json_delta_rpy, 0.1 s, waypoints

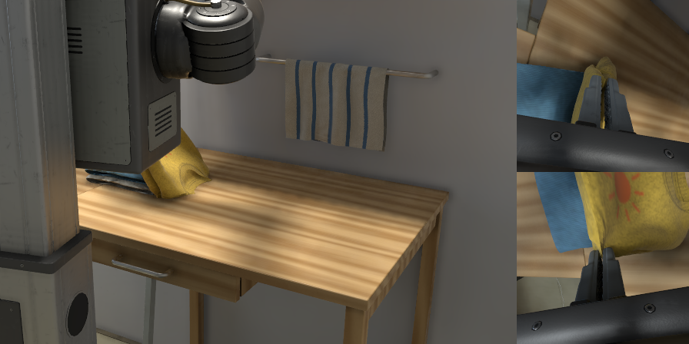R 496 73 166, 28 16 -94, -12 -97 -20, 3. L 660 59 165, 34 -42 -84, -12 -91 41, 6. Base. Camera -860 -533 524, 93 21 -31, 23 -97 3

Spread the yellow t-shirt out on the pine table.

{"right": {"position": {"x": 0.1, "y": 8.7, "z": -6.8}, "rotation": {"roll": -0.5, "pitch": -0.2, "yaw": 0.1}, "grip": 0.00}, "left": {"position": {"x": 0.3, "y": 8.1, "z": -5.7}, "grip": 0.07}, "base": {"forward": 0.0, "left": 0.0, "turn_left": 0.1}}
